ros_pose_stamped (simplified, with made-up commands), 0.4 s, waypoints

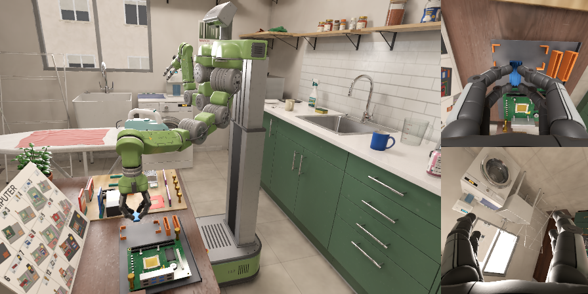R 221 -631 1229, 24 -75 -62, 74 56 -39, 126, tips 18 -74 147, 18 74 147, -18 74 147, -18 -74 147. L 499 548 850, 0 0 -100, -100 -7 0, 6, tips 18 11 145, 18 -11 146, -18 -11 145, -18 14 146. Base. Camera 459 1365 1381, -28 -90 -34, -96 28 4
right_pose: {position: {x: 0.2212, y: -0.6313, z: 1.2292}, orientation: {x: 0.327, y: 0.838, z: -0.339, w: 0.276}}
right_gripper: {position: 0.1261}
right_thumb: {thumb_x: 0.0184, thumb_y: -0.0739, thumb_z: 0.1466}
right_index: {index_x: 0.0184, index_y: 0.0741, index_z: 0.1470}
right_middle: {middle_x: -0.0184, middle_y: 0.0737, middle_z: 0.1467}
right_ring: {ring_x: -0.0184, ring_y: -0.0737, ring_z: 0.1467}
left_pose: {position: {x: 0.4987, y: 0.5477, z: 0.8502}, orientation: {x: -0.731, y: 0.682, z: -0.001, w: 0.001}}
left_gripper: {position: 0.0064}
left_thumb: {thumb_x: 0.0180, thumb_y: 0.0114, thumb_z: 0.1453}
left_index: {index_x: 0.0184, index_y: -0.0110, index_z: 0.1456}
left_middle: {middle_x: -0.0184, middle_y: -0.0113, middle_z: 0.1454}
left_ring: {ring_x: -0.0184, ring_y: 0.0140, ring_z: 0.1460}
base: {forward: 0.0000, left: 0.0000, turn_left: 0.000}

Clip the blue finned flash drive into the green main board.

right_pose: {position: {x: 0.2231, y: -0.6353, z: 1.2268}, orientation: {x: 0.327, y: 0.838, z: -0.338, w: 0.276}}
right_thumb: {thumb_x: 0.0184, thumb_y: -0.0738, thumb_z: 0.1467}
right_index: {index_x: 0.0184, index_y: 0.0740, index_z: 0.1470}
right_middle: {middle_x: -0.0184, middle_y: 0.0736, middle_z: 0.1467}
right_ring: {ring_x: -0.0184, ring_y: -0.0736, ring_z: 0.1467}
left_pose: {position: {x: 0.5001, y: 0.5450, z: 0.8513}, orientation: {x: -0.731, y: 0.682, z: 0.001, w: 0.002}}
left_gripper: {position: 0.0001}
left_thumb: {thumb_x: 0.0181, thumb_y: -0.0056, thumb_z: 0.1364}
left_index: {index_x: 0.0184, index_y: 0.0140, index_z: 0.1316}
left_middle: {middle_x: -0.0184, middle_y: 0.0137, middle_z: 0.1314}
left_ring: {ring_x: -0.0184, ring_y: -0.0130, ring_z: 0.1320}
base: {forward: -0.0188, left: 0.0268, turn_left: -0.001}
